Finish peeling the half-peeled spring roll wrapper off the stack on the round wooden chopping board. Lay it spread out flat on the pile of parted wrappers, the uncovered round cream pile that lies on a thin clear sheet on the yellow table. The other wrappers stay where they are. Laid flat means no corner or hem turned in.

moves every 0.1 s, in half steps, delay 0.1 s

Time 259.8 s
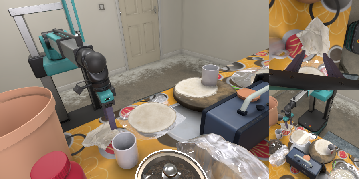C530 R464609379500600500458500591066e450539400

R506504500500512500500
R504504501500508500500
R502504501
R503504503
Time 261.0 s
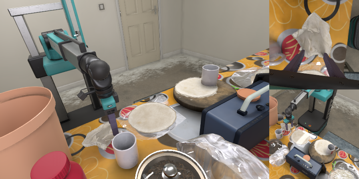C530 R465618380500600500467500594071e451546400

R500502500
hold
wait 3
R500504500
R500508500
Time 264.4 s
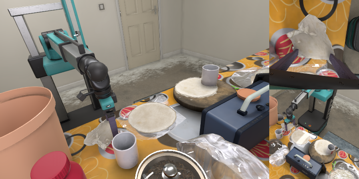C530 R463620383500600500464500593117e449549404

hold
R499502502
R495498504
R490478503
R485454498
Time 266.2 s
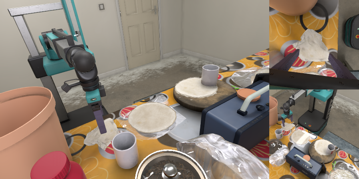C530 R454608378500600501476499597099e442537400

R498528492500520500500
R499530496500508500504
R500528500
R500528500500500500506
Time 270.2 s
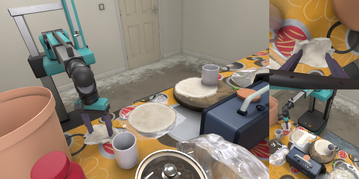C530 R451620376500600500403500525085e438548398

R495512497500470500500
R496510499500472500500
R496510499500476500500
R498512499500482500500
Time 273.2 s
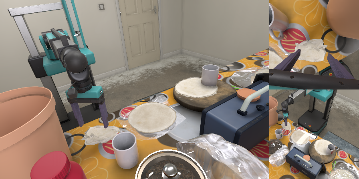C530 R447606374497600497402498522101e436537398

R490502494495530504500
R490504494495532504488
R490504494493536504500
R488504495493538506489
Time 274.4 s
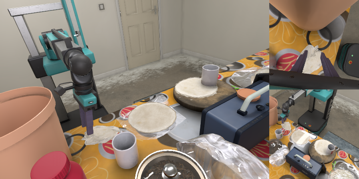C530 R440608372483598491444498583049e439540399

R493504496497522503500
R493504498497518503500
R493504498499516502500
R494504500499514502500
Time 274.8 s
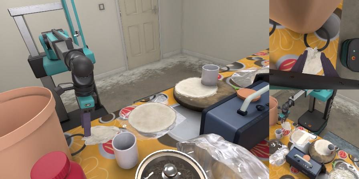C530 R438609371479597491457499590049e440541399

R493504498498510501500
R496504499498506501500
R498504499
R498506499
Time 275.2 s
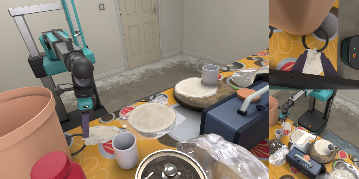C530 R437610371478597492463500593049e440542398

R498518499
R500530500500500500506
R500534500
R500530500
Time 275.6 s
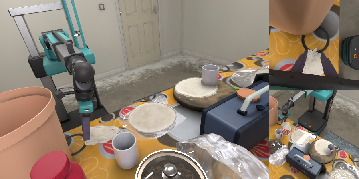C530 R437615371478597492463500593049e440545398

R500518500
hold
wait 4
R500502500
R500508500
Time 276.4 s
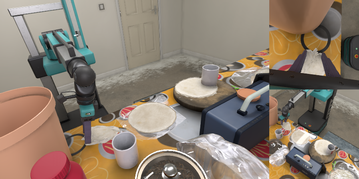C530 R437618371478597492463500593055e440548398

R500514500
R500516500
R500518500
R500522500
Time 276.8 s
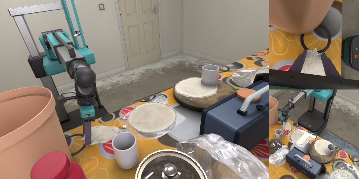C530 R437619371478597491463500593055e440550398

R500524500
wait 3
R500528500
R500528500502502499506
hold
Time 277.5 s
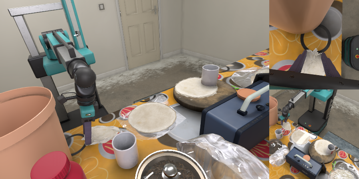C530 R437619371478597491463500593055e440550398

R500528500502502501512
hold
R499528502500502500507
hold
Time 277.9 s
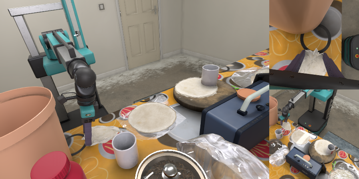C530 R437619371478597491464500593072e440550398

R499528502502502501507
hold
R499528502500500500507
hold
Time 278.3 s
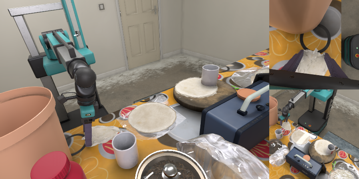C530 R437619371478597491465500594085e440550398

R497528503502502501507
hold
R496528501500500500507
R497528503
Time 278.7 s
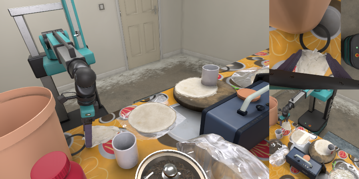C530 R437619371478597492465500594097e440550398

hold
R496526501501502502500
R496524501
hold
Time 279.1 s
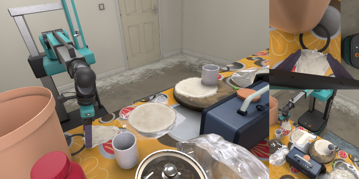C530 R437619371478597492466500594098e440550398

hold
R502496499503500497500
R503488503504500493500
R510468507506500484500
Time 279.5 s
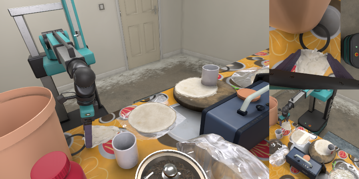C530 R437618371479598493465499594098e439549398

R520450511507500479500
R532444512508500477500
R540450516509500479500
R540458518506500484500
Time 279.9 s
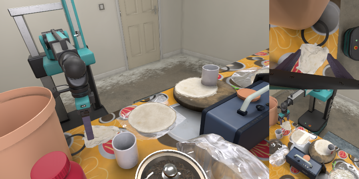C530 R442609374494600498465500594098e435540397

R535470515504500491500
R523486508
hold
hold
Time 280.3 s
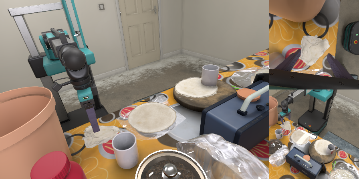C530 R448604376499600500465500594098e436534398

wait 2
R501502502500504500497
R501504504500508500492
R502506506500510500500
R502506506500514500480
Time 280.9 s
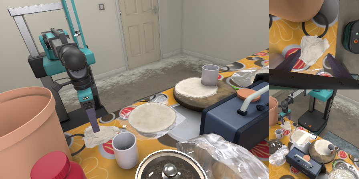C530 R448604377500600500468500595098e436535398

R502508506500518500500
R502508508500522500472
R502510508500526500500
R503510510500530500483
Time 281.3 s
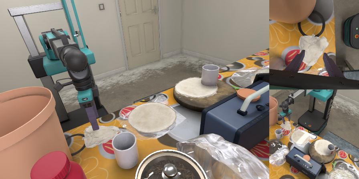C530 R449605378500600500480500598060e436536399

R503510510500532500500
R503510510500534500492
R502510508500530500500
R502510508500526500500
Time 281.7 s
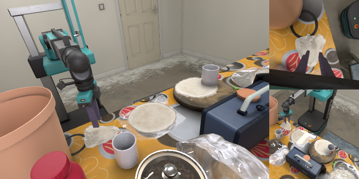C530 R449608380500600500503500600034e437538401

R502510506499520498500
R502510506499516498500
R501508504500510500500
R502510501500506500500
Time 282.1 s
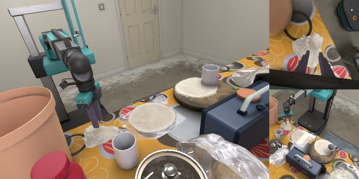C530 R449610381500600500518500598034e436540403

R500516500
R500524500500502500503
R500528500
R500528500500500500505
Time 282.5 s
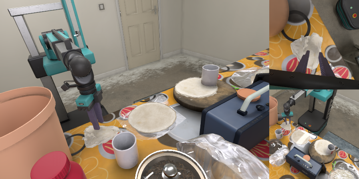C530 R450613382500600500522500598034e437543403

R500524500
R500520500
R500512500
hold
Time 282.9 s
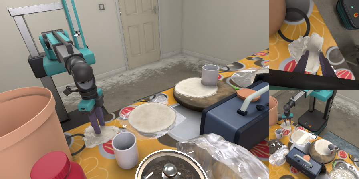C530 R450618382500600500522500598039e437547403

hold
hold
R500502500
R500508500
R500512500
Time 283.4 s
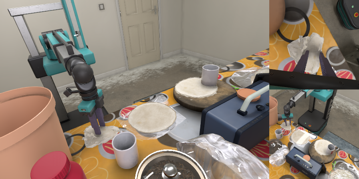C530 R450619382500600500522500598039e437548403

R500514500
R500518500
R500522500
R502524499
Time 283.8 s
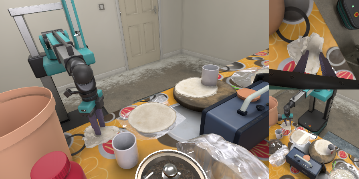C530 R450620382501600500522500598039e437548403

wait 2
R500526500
R500528500500500500500
R501528502502500499506
R501528504
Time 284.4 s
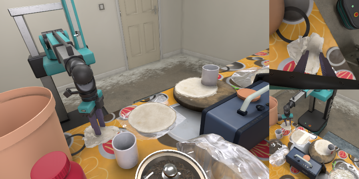C530 R450620382501600501521499598039e437549402

R502530508501500502512
R503530510
R503530510502498501508
R503530510502498499500
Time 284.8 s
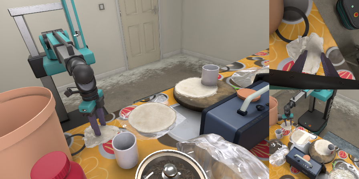C530 R450620383500600501521499598056e437549403

R503530510502500499507
R503530512
R503530512502500501506
R504530513
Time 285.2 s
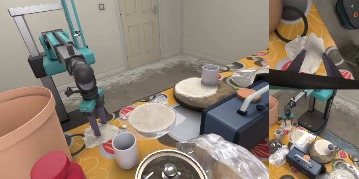C530 R450620384501600501521499598068e437549404

R503530510
R502530508
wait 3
R502500501
R501494504
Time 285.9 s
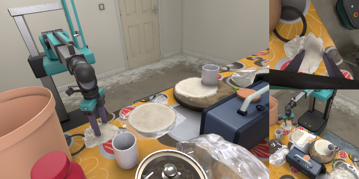C530 R450620384500600500521500598068e437549405

R501474498
R498450492
R499440482
R499444475
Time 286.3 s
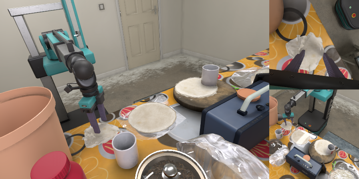C530 R450614384500600501521499598068e437544404

R500454471
R499466473
R499482482
hold
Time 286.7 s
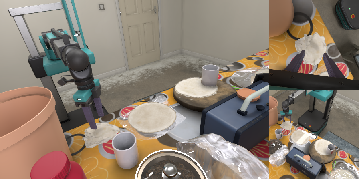C530 R450605379500600502521498598068e437535399

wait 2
R500500500
hold
R501502498500496500500
R501504496500494500500
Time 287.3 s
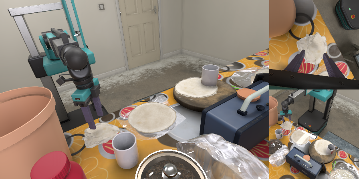C530 R450604378500600502521498598068e438534398

R503504495500492500500
R505504495500488500495
R507506494500484500500
R506506492500482500491
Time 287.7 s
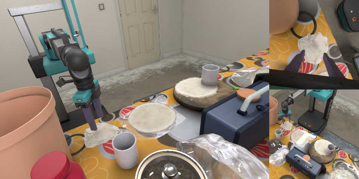C530 R451604377500600502513498599068e438535397

R506506490500478500500
R506506490498474501493
R506508490498470499500
R507508490499466498494
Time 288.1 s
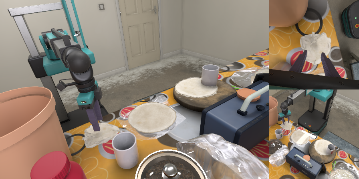C530 R452606375499600501497499600052e440536396

R507508490500464500500
R507508490500464500496
R507508490500466500500
R507508490500470500500
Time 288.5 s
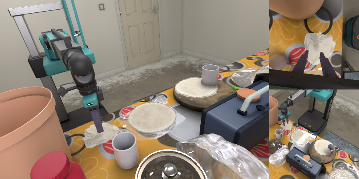C530 R454608372500600501471499596042e441538394

R506508492498476501500
R506508492498480501500
R505508495500482500500
R505508495500486500500
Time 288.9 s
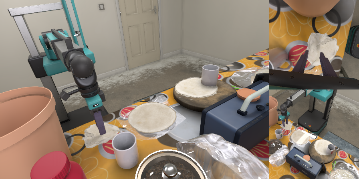C530 R455609371499600500455500589042e442539392

R503506495
R501508498499498498500
R501516498
R500524500500498500503
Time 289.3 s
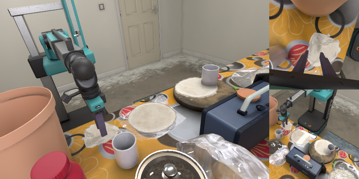C530 R455611370500600500451500587042e443540391

R500526500
R500526500500500500505
R500524500
R500522500
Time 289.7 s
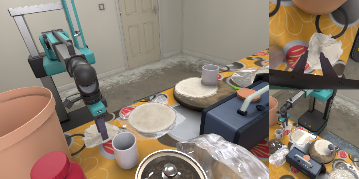C530 R455616370500600500450500587047e443545391

R500512500
hold
hold
R500500500
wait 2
R500502500
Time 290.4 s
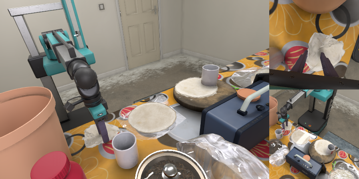C530 R455619370500600500450500587047e443547391

R500508500
R500514500
R500514500
R500518500
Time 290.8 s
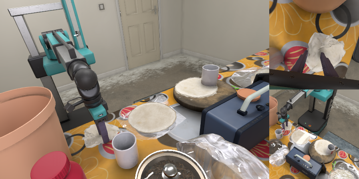C530 R455620370500600500450500587047e443548391

R500522500
R500524500
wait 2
R500526500
R500528500501500502500
R501530498501500502507
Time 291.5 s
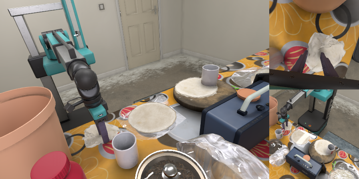C530 R455620370500600500450500587047e443549391

R503530495
R504530493502500501514
R506532490
R504532493501500502508
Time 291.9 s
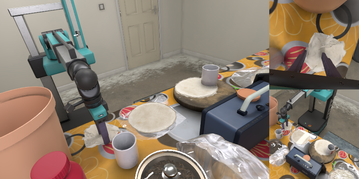C530 R456620369500600500450500587060e443549390

R504532493
R504532493501500502507
R506532490
R506532492502500499508
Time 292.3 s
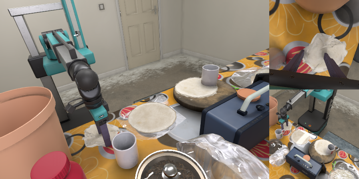C530 R456620368500600500450500587074e444549389

R506532490
R504532493501500502508
R506532490501500502500
R504532493
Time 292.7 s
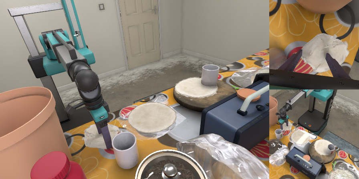C530 R457620367500600500450500587088e445549388

hold
hold
hold
R503502497
R501496498
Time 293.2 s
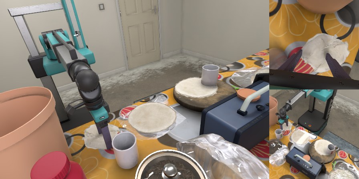C530 R457620367500600500450500587089e445549387

R499474502
R493448512
R491438519
R488444524
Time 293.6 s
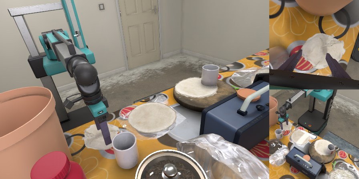C530 R457613368500600500450499587089e445544388

R485454529
R485466529
R490482517
hold
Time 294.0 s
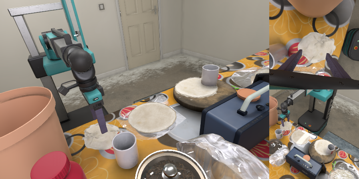C530 R454604373500600500450500587089e442535394

R500502500
R500502500
hold
R500502500500498500500
R502502499500496500500
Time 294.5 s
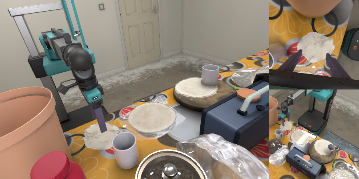C530 R454604374499600500450499587089e441534395

R504504499500492500497
R504504499500490500500
R504504499500486500500
R506504498500484500500
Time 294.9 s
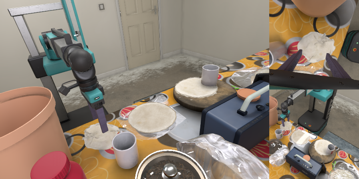C530 R454604373499600500445499583086e442535395

R506506498500480500493
R506506498500476500500
R506506500499474498493
R508506500499470498500
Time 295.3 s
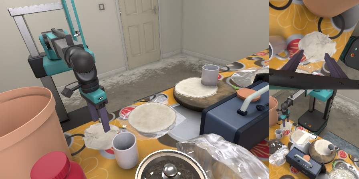C530 R456606373499600500433499574072e443536394

R508508498500466500492
R508508498500464500500
R508508498500462500494
R506506498500462500500
